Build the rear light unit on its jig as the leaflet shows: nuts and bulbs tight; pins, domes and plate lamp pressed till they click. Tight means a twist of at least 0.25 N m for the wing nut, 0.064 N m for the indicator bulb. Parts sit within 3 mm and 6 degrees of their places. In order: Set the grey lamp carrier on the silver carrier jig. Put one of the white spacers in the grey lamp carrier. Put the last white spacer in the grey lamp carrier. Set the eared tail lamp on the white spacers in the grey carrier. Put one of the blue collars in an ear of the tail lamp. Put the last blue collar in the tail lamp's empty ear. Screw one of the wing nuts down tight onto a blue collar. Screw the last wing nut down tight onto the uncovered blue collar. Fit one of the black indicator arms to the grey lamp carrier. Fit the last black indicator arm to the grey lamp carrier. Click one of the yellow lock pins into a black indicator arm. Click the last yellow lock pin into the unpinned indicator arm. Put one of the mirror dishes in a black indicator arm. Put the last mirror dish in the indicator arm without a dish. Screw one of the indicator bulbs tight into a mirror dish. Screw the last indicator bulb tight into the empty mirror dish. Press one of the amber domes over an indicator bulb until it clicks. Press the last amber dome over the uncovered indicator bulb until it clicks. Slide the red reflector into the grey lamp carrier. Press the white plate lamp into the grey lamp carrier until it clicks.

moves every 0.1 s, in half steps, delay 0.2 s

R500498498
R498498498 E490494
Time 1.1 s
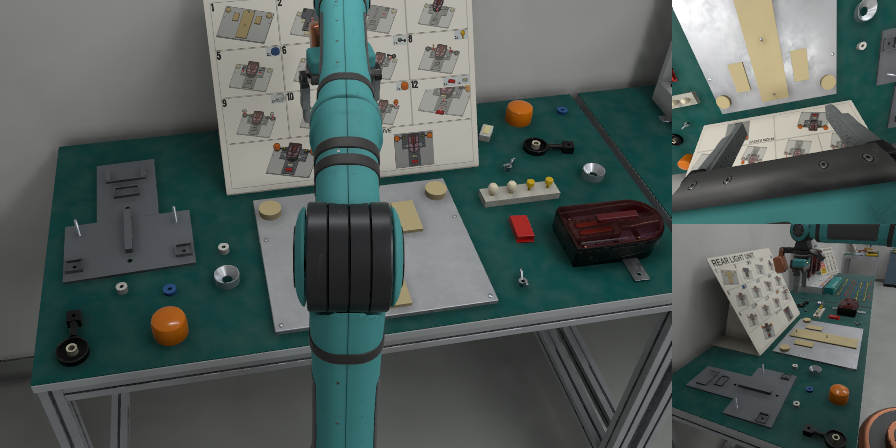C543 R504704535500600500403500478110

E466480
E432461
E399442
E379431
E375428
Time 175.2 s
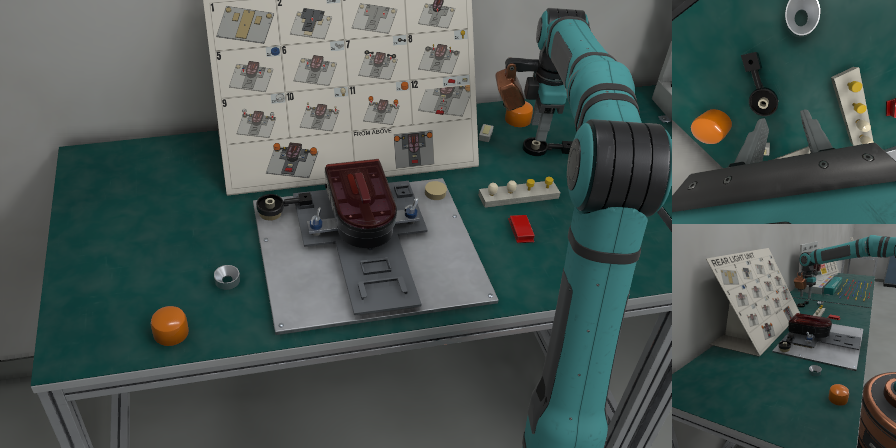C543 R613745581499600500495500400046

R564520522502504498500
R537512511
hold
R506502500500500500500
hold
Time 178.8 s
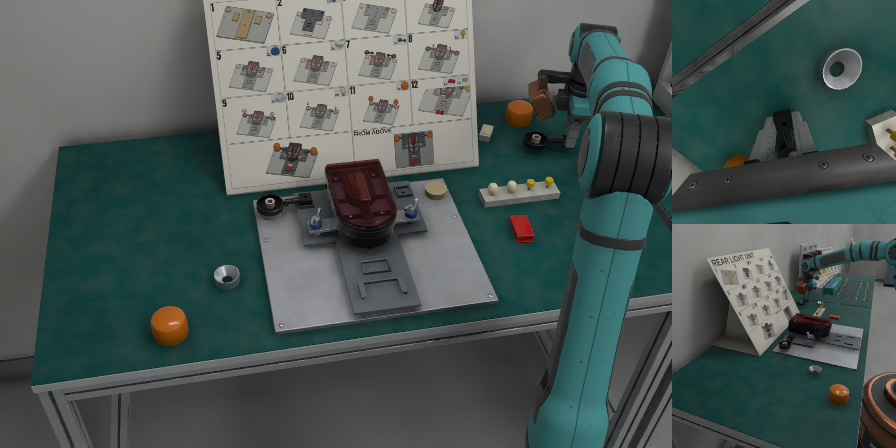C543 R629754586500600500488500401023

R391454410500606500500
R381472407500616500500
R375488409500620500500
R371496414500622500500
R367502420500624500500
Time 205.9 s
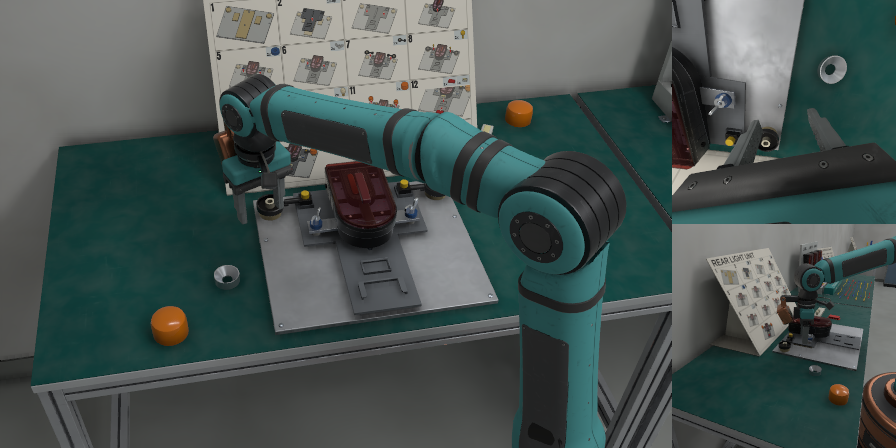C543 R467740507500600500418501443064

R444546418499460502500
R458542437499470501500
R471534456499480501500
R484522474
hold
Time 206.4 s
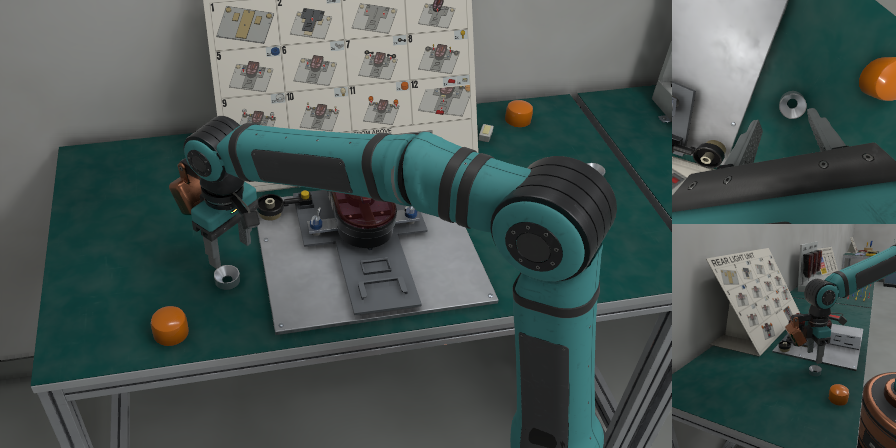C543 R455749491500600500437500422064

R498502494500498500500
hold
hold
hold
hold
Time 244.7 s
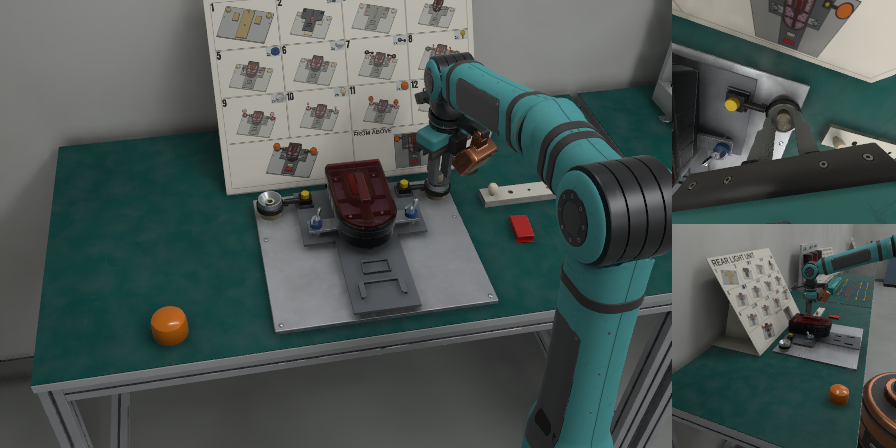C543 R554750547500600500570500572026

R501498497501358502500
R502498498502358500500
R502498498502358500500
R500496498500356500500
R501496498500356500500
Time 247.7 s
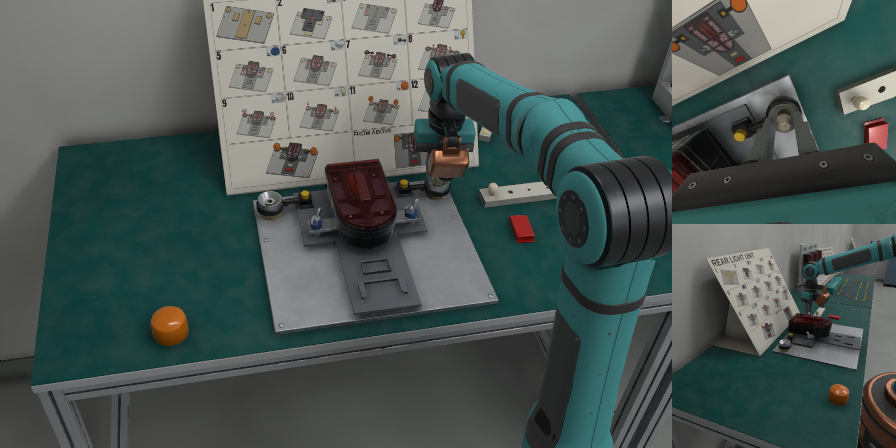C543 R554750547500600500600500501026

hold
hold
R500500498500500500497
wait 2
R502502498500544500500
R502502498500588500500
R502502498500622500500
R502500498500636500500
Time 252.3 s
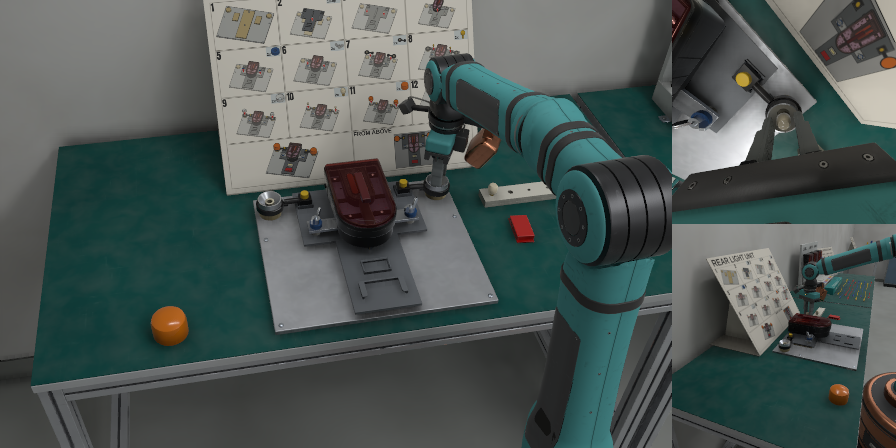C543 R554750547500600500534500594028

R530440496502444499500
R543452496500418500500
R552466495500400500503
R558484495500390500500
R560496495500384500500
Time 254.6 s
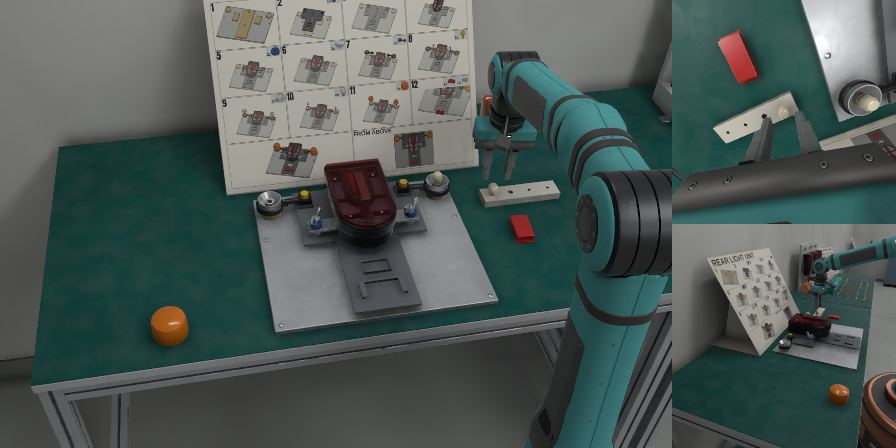C543 R583747545500600500400500503031

R500546498
R500530498
hold
R500504498
R500500498500500500485
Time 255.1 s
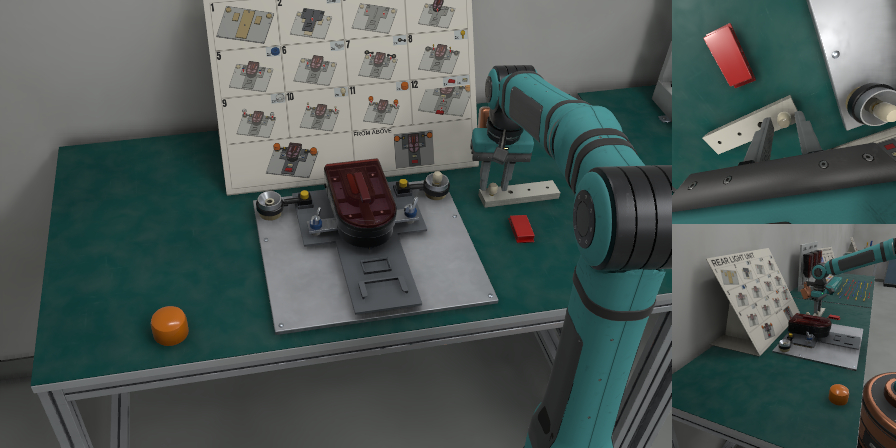C543 R582755545500600500400500503031

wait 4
R500498498500500500497
hold
hold
R498474500500498500500
R494448502500494500500
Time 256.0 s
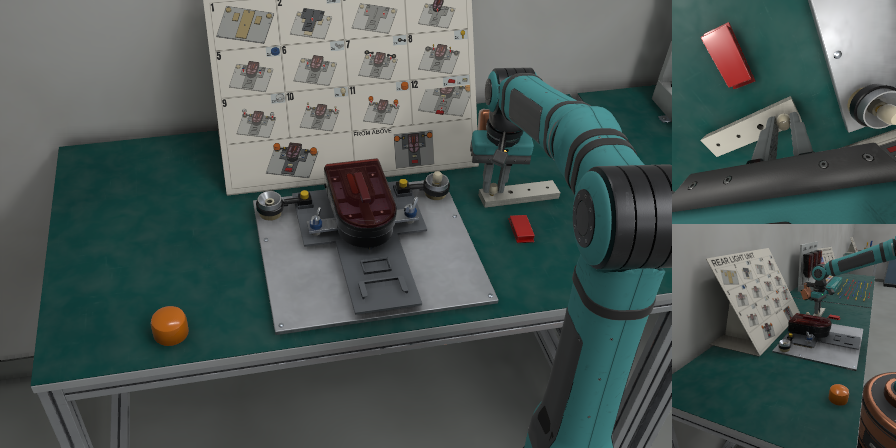C543 R582756545500600500400500503018

R474422511502478500500
R450414523502458500500
R418424536500428500500
R389442547500402500500
R370462550500384500500
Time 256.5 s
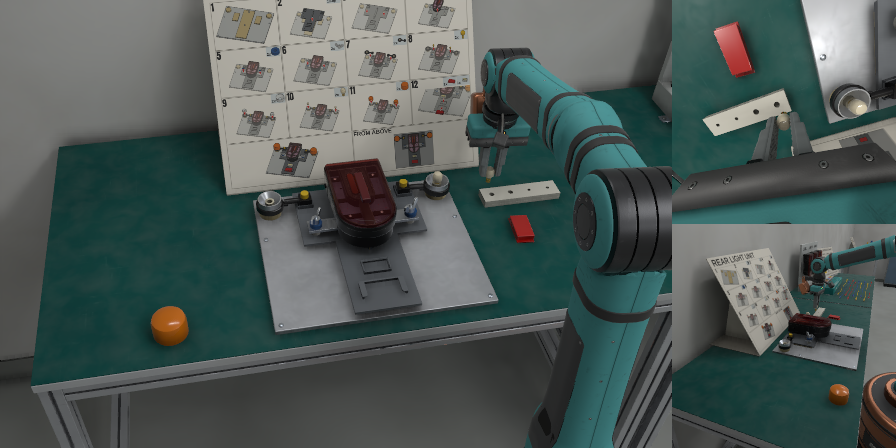C543 R578745548500600500401500489018

R360474546500376500500
R356482538500372500500
R354486529499370502500
R355486519499368501500
R356488511499368503500
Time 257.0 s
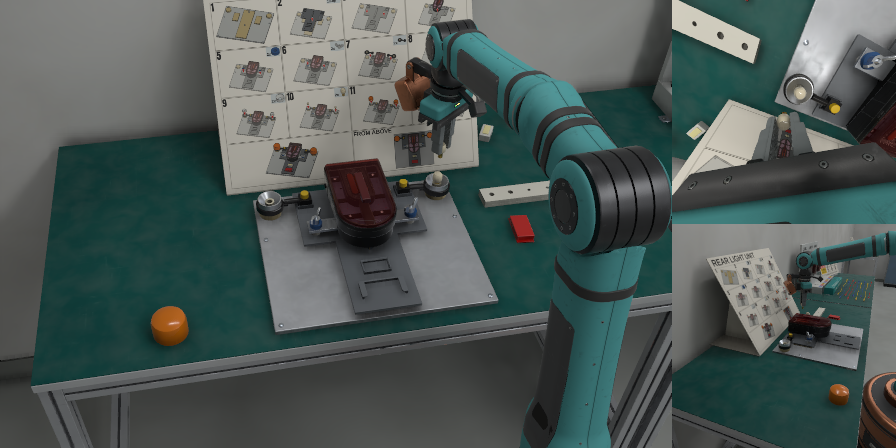C543 R553738557501600500438501422018

R359488501501368502500
R359488493500368502500
R361488482500368502500
R362488473500370502500
R365486462499370502500
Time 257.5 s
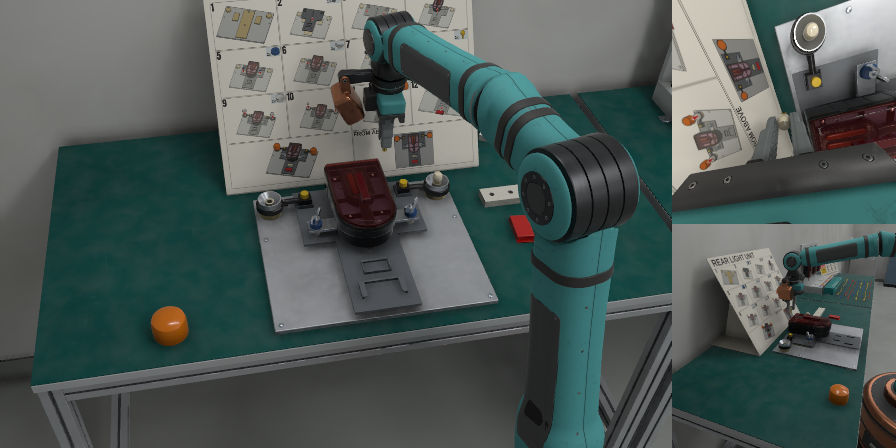C543 R525736558501600500523500403018

R366486454499370502500
R366488444500368500500
R367492435500368500500
R370500426500370500500
R377514420498374501500
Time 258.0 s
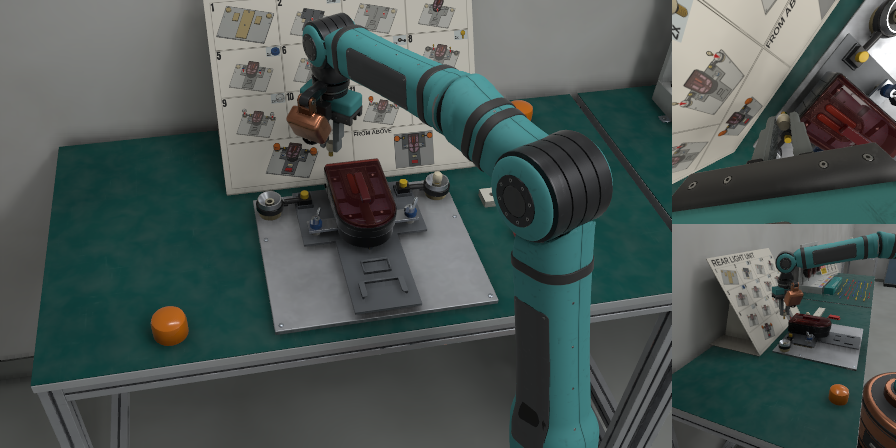C543 R498734551500600500590500457018

R388532420498386500500
R406546426498402502500
R430548442500426502500
R454540457499448502500
R474526474499470502500
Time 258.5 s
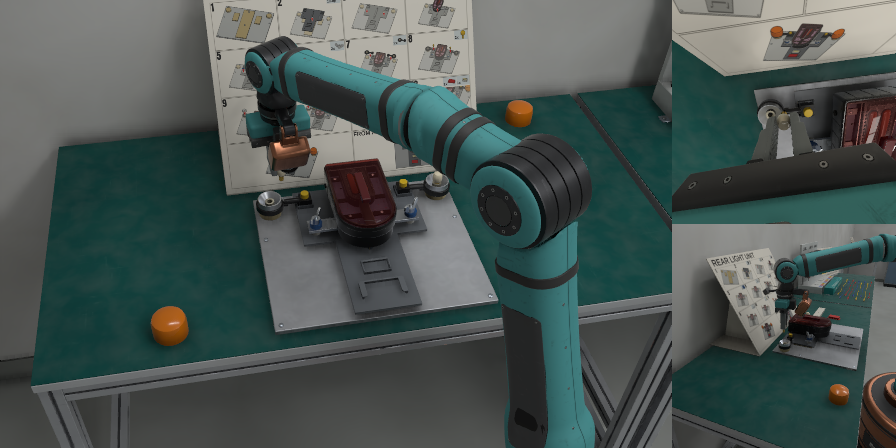C543 R475739536501600500594499534018

hold
hold
hold
hold
hold
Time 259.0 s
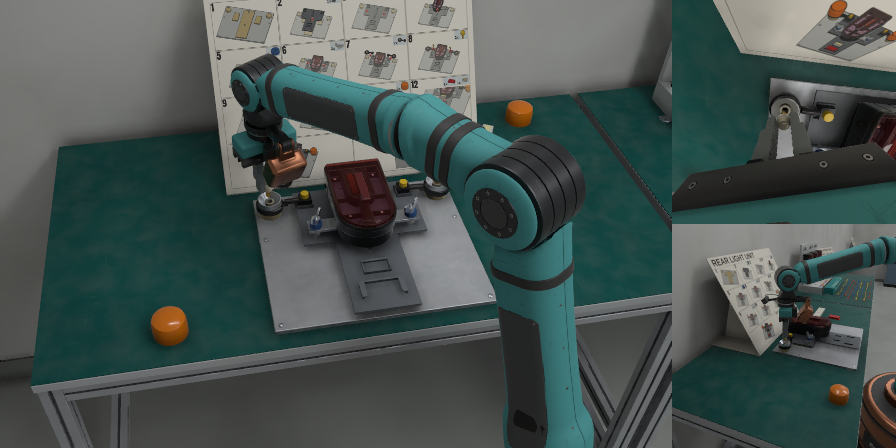C543 R470744532500600500586500550018

hold
hold
hold
R504496500
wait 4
R504504498
R504510498
R504516498
R503518499
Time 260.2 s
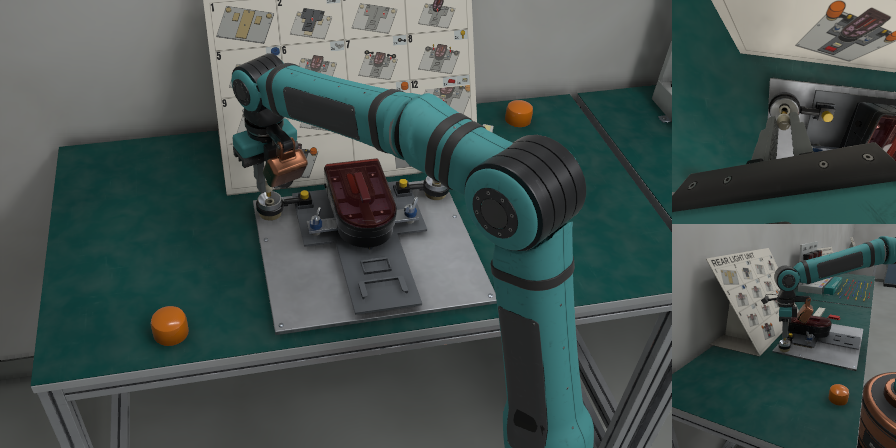C543 R470744532500600500587500550018

R501520498
R501520498
hold
R503506499
hold
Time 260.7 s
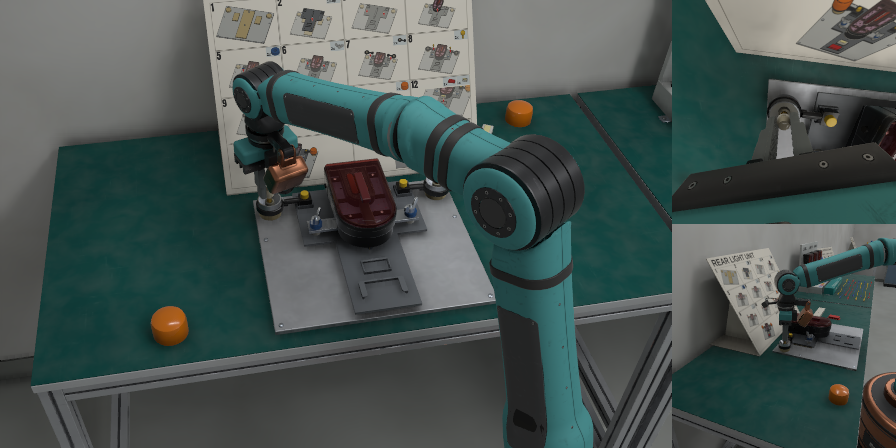C543 R470748532500600500587500550018

hold
R503500499500544500500
R503500499500586500500
R503500499500622500500
R503500499500636500500
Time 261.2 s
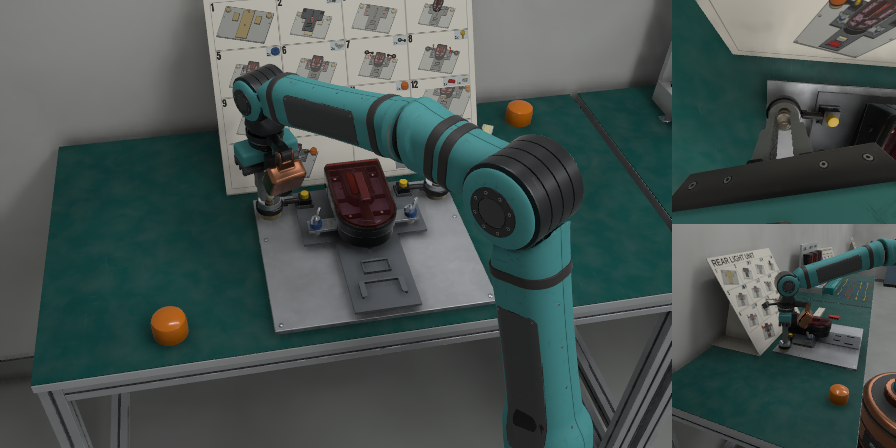C543 R470749532500600500594500535018

R502500498500642500500
R502500498500644500500
R502500498500644500500
R502500499500644500500
R502500499500644500500
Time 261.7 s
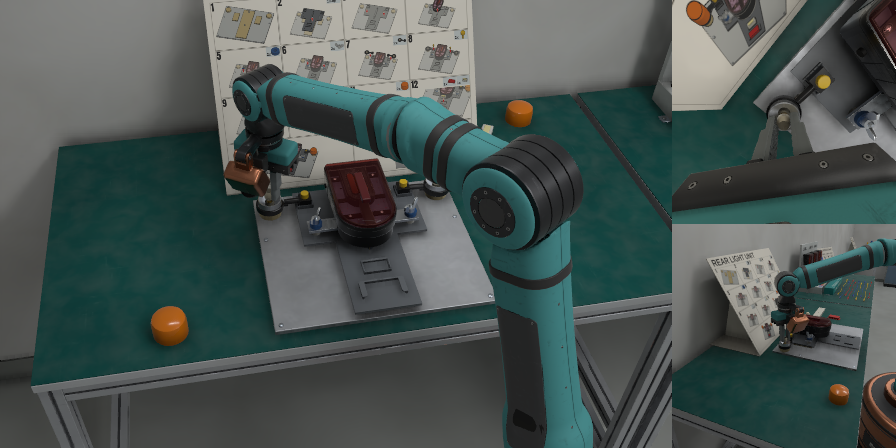C543 R470749532500600500588500453018

R501500499500646500500
R503500499500646500500
R503498499500644500500
R502498498502644500500
R502498498502644500500
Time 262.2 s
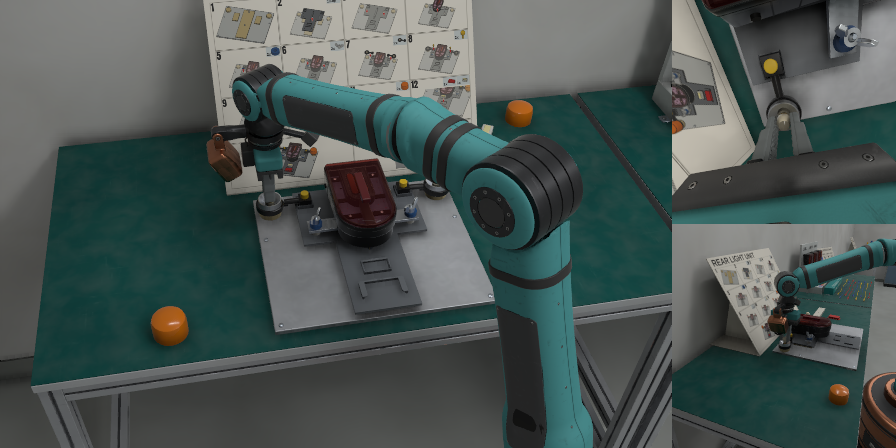C543 R470749532500600500510500400018

R502498498502644500500
R504498498500644500500
R503498498500644500500
R503498497500644500500
R501498498500642500500
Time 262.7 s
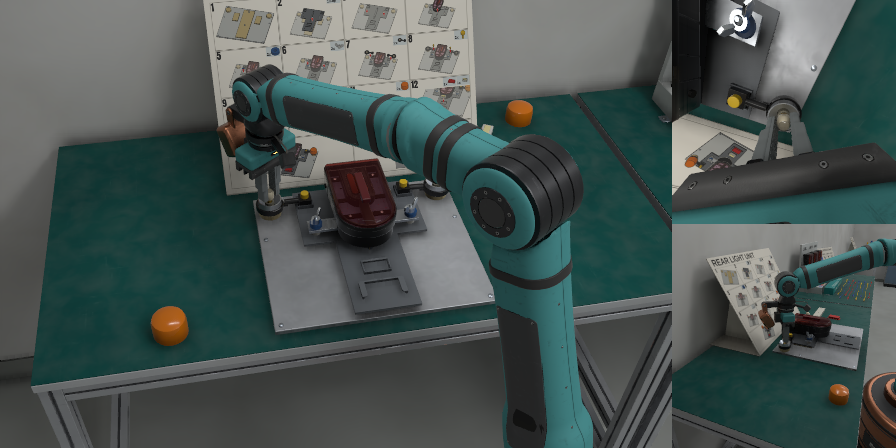C543 R470749532500600500423500436018

R501498498500642500500
R502498498500642500500
R502498498500644500500
R502498500500644500500
R502498499500644500500
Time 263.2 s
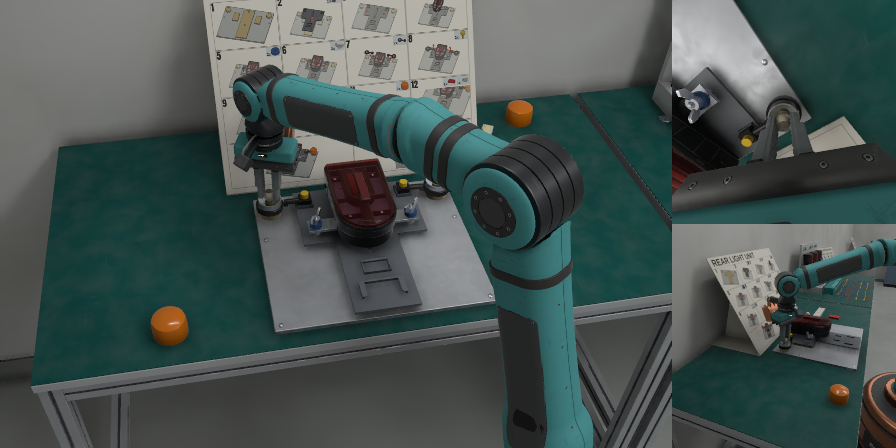C543 R470749532500600500404500528018

R502498499500642500500
R501498499500642500500
R501498498500642500500
R503498499500644500500
R502498498500644500500
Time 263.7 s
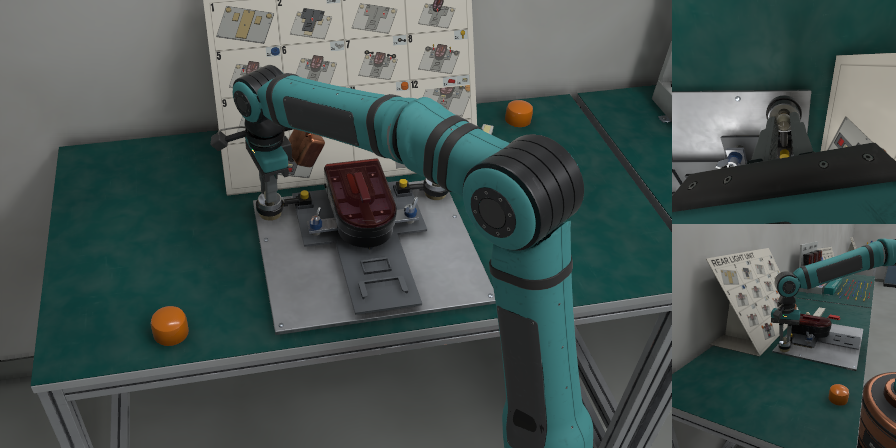C543 R470749532500600500470500595018

R502496498500636500500
R502496500500600500500
hold
hold
hold
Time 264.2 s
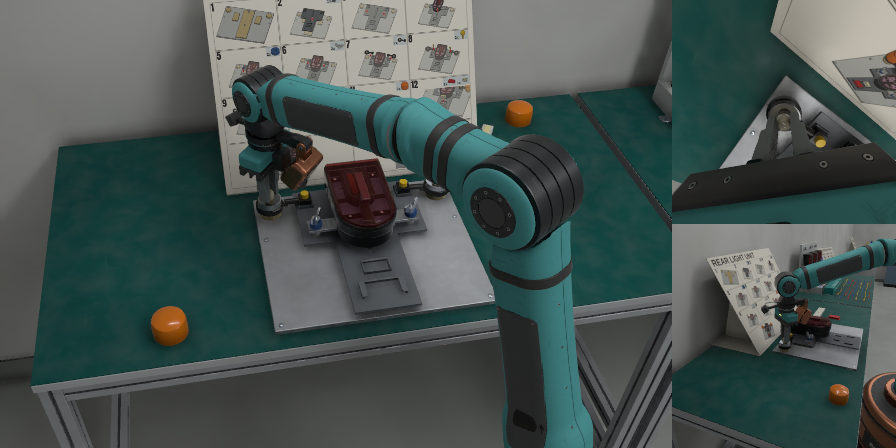C543 R470749532500600500553500585018

hold
hold
R503496498500500500508
hold
R502498499500494500500
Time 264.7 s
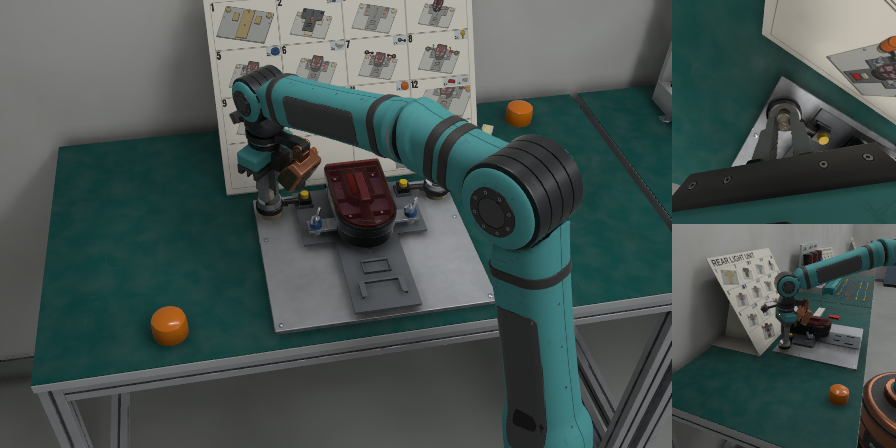C543 R470749532500600500558500581020

R502498499500458500500
R502498499500414500500
R502496499500382500500
R502496499500366500500
R501496498500360500500
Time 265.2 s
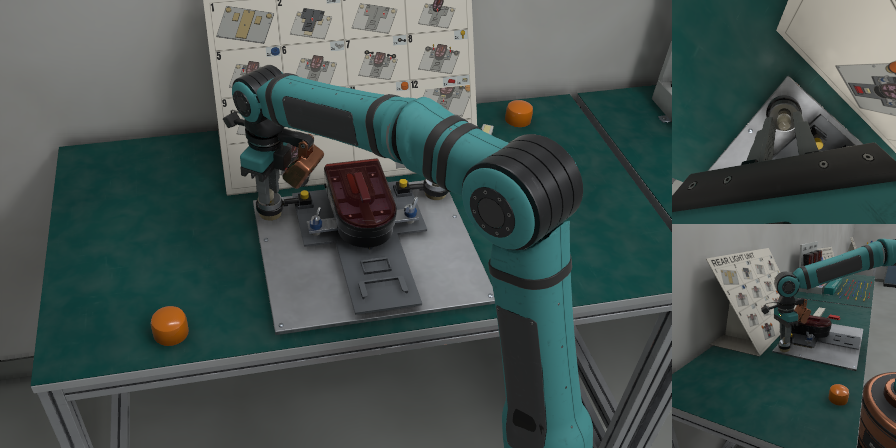C543 R470749532500600500535500594026

R502498498500358500500
R502498498500356502500
R503498499499356502500
R503496499500356500500
R501496498500358500500
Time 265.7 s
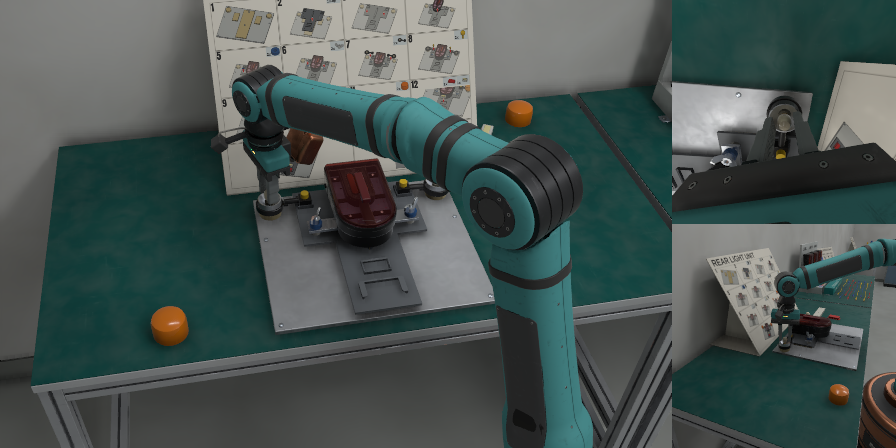C543 R470749532500600500444500583026

R502496499500358500500
R502498499501358502500
R504498499501358502500
R504496498500358502500
R502496498500356500500
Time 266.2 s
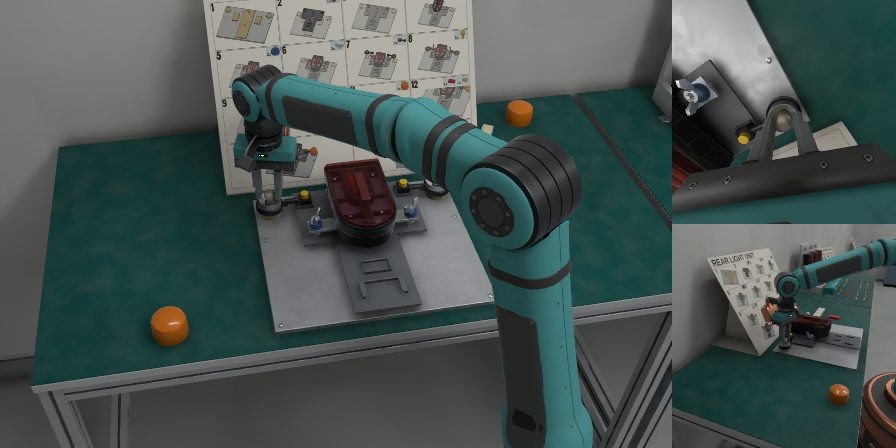C543 R470749532500600500400500500026

R502496499500356500500
R501498498500356500500
R501498498500358500500
R502498499500358500500
R502496499500358500500
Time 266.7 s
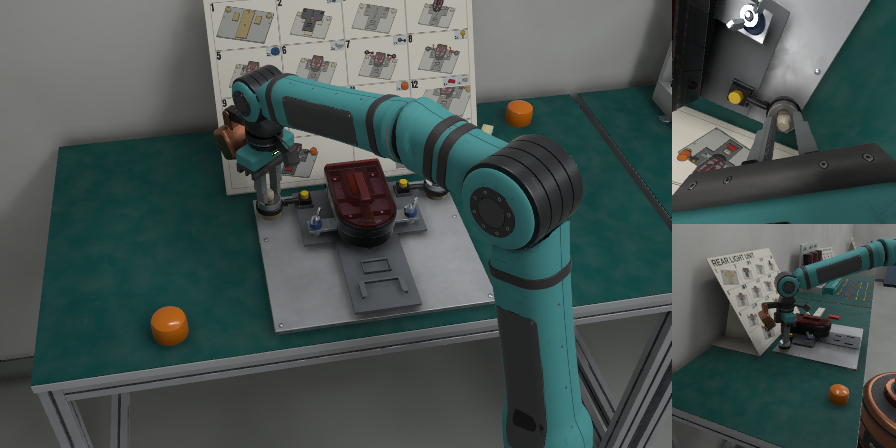C543 R470749532501600500444500417026

R502496499498356501500
R502496500498356500500
R502498500500358500500
R502498499499358502500
R504496497499358502500
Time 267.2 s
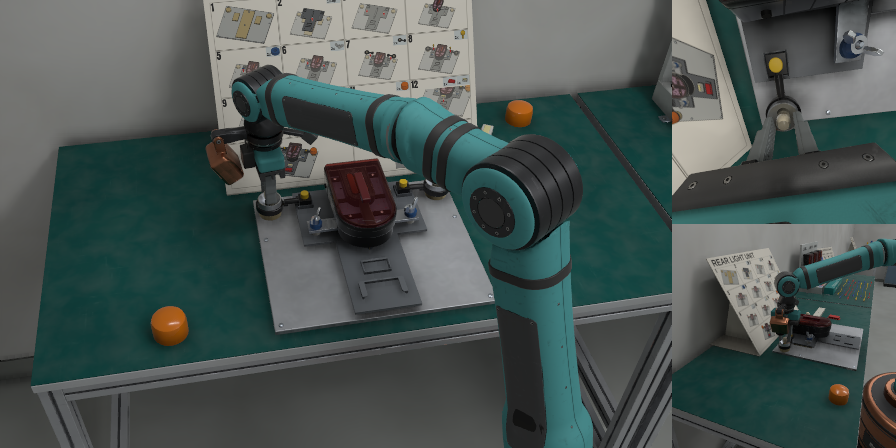C543 R470749532501600500546500411026

R504496498500356500500
R502496499500356500500
R502498499500356500500
R502498499500358500500
R502498500500366500500
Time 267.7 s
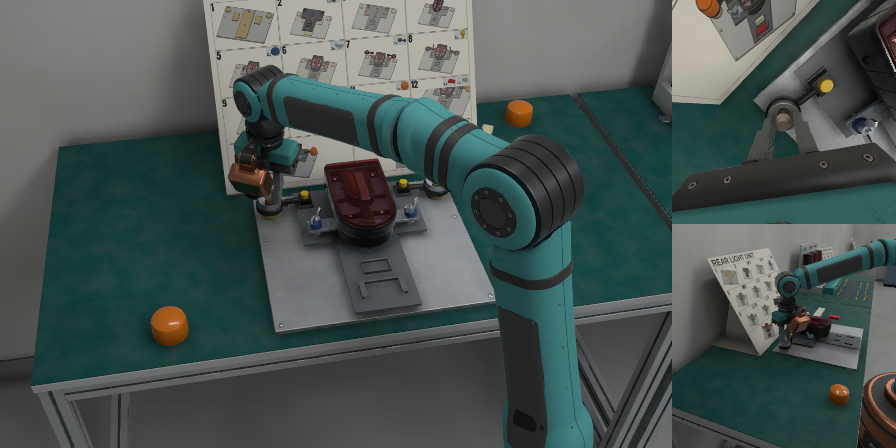C543 R470749532500600500598500479026

R502496498500402500500
R501496498500442500500
hold
R501498498500492500490
hold
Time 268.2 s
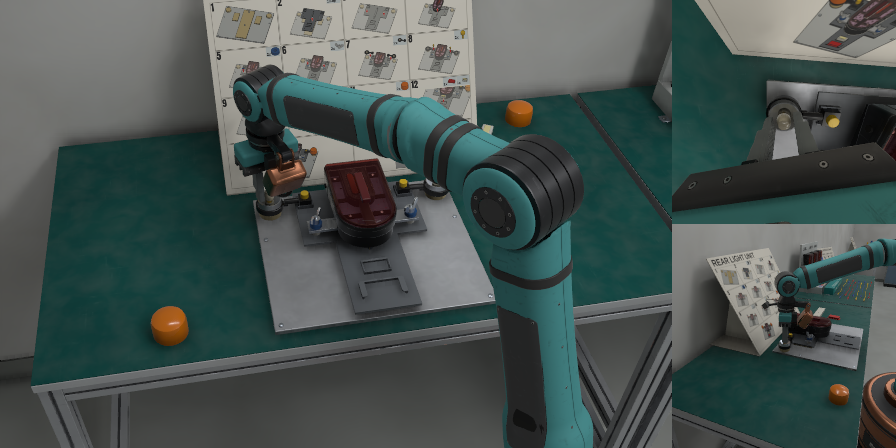C543 R470749532500600500588500548026

hold
R503496499
hold
R503498499500500500497
R503500499
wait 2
R503500499501544498500
R503500499501586498500
R503500499500622500500
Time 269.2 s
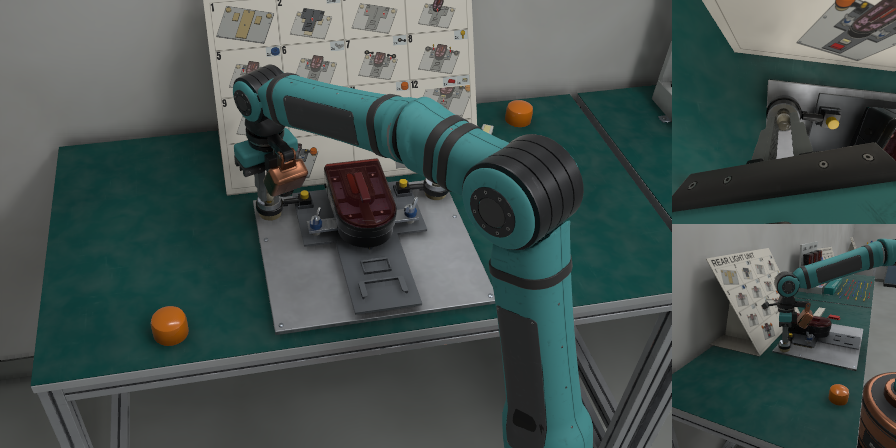C543 R470749532500600500587501550018

R503500499500636500500
R502500498500642500500
R502500498500644500500
R502500498500644500500
R503498497500644500500
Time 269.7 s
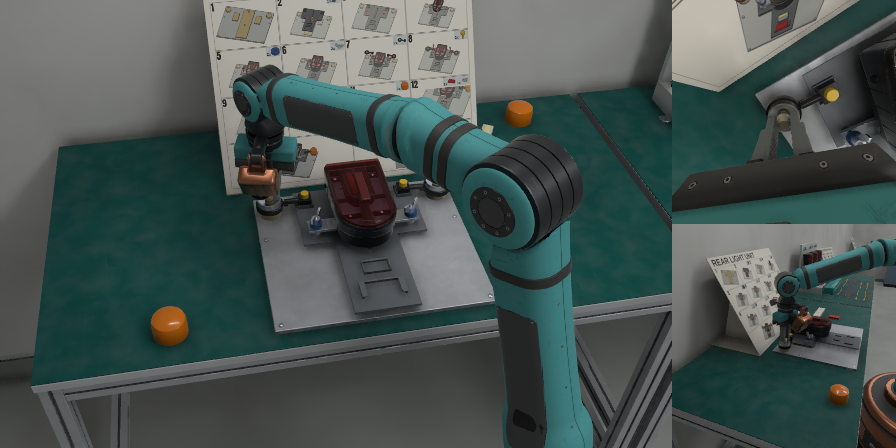C543 R470749532500600500598500480018

R503498498500644500500
R503498497500644500500
R503498499500644500500
R503498499500644500500
R502498498500644500500
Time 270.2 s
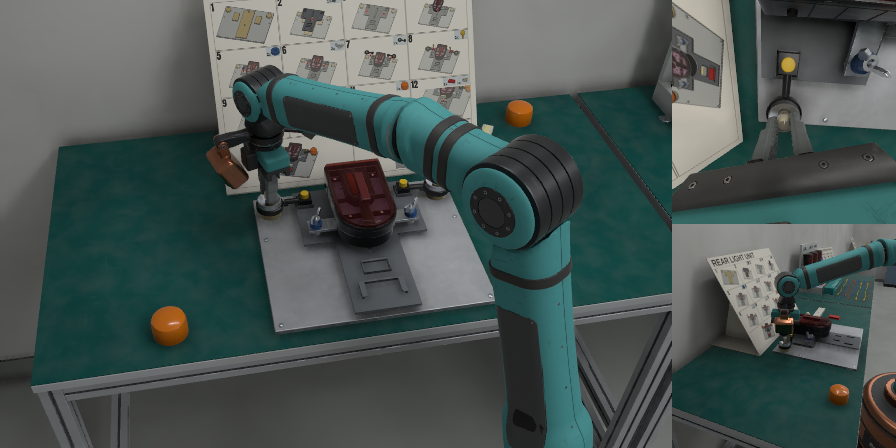C543 R470749532500600500538500407018

R502498498500644500500
R502498498500642500500
R502498499500642500500
R502498499500642500500
R501498499500644500500
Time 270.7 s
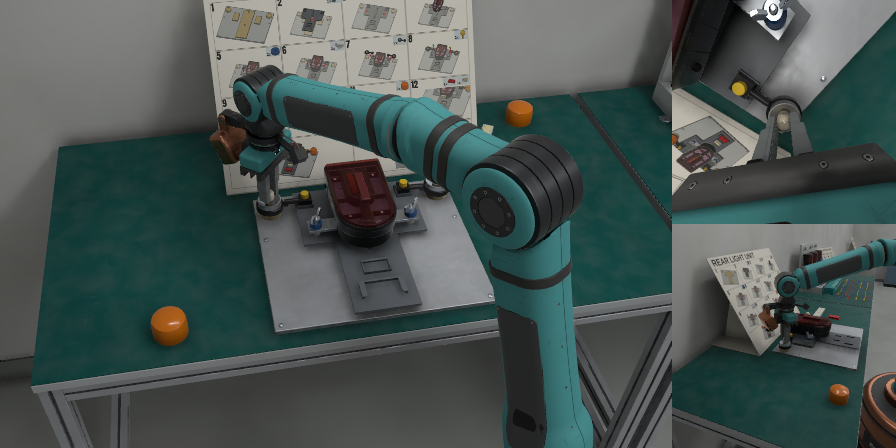C543 R470749532500600500444500417018

R501498498500644500500
R503498499500644500500
R502498498500642500500
R502498498500642500500
R502498498500642500500
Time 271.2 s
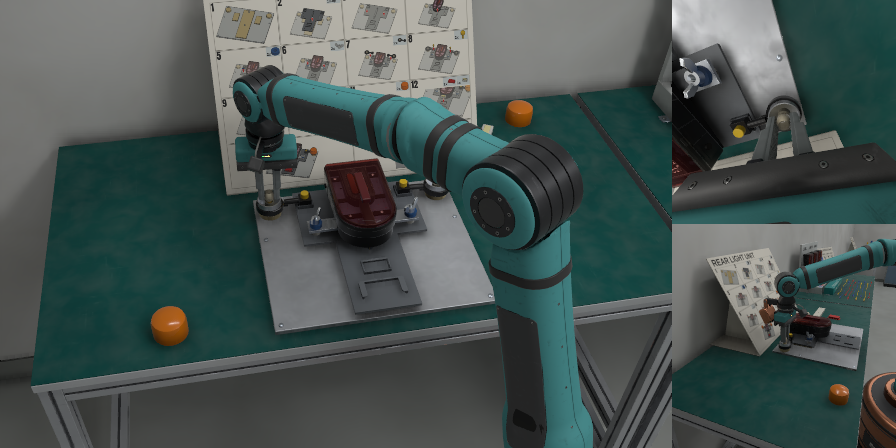C543 R470749532500600500400500500018

R501498497500642500500
R502498499500644500500
R501498499500644500500
R503496499500644500500
R503496499500642500500
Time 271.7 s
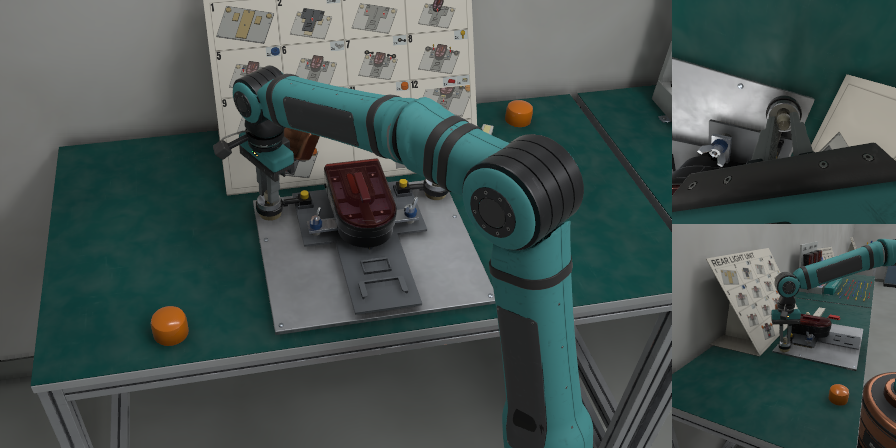C543 R470749532500600500444500583018

R502496498500642500500
R502496498500636500500
R502496498500600500500
R502496499500558500500
hold
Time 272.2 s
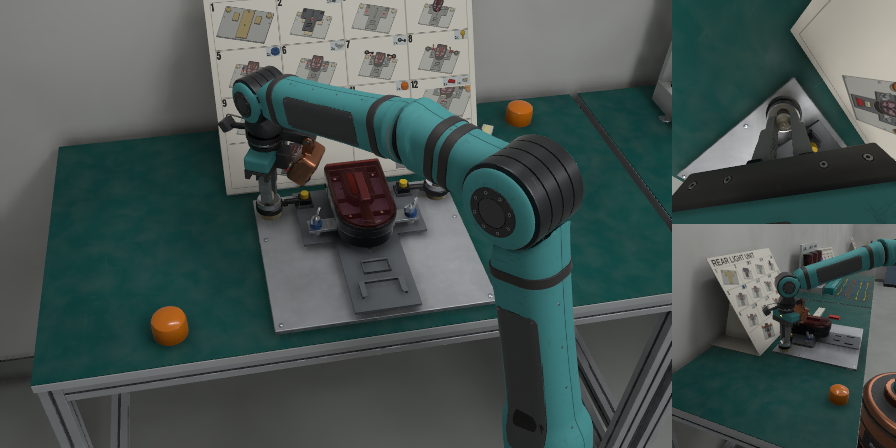C543 R470749532500600500536500593018

hold
hold
hold
R502496499500500500508
hold
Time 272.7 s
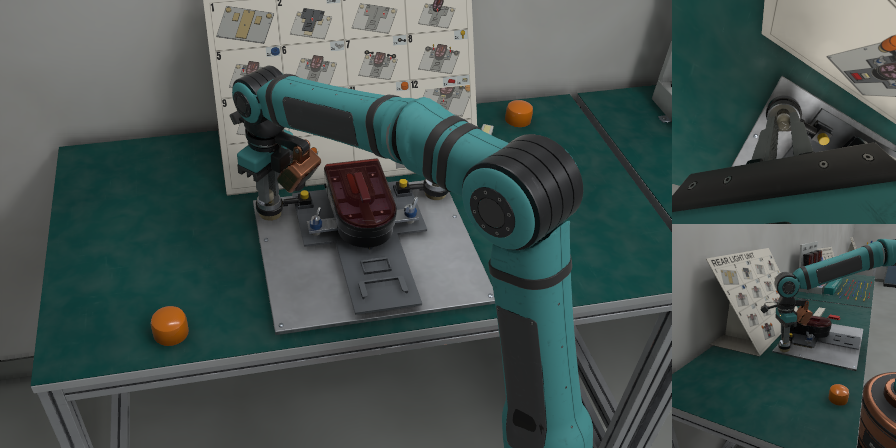C543 R470749532500600500559500581018

hold
hold
R503498498500492500500
R503498498500456500500
R503498498500414500500
R502496499500382500500
